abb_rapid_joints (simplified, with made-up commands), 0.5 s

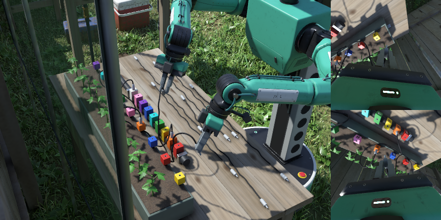R joints 108 -3 -99 58 94 -76 24, 732 122 284, 36 8 -93, -59 79 -16, 11. L joints 103 51 -93 70 87 -74 -19, 779 450 285, 45 -1 -89, 56 78 28, 11. Torso joints 591. Base. Camera 1281 1196 1123, -36 -70 -61, -88 47 -1
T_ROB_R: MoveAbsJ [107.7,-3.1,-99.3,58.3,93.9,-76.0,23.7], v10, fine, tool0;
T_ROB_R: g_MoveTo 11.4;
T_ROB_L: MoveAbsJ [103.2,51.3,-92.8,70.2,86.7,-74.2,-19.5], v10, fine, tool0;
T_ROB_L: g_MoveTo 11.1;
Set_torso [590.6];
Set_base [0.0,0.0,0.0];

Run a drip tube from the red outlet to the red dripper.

T_ROB_R: MoveAbsJ [104.2,-5.6,-104.8,71.5,76.3,-59.9,56.1], v300, fine, tool0;
T_ROB_R: g_MoveTo 0.0;
T_ROB_L: MoveAbsJ [99.3,47.8,-92.5,77.1,81.9,-60.2,9.3], v300, fine, tool0;
T_ROB_L: g_MoveTo 0.0;
Set_base [0.0,0.1,0.0];
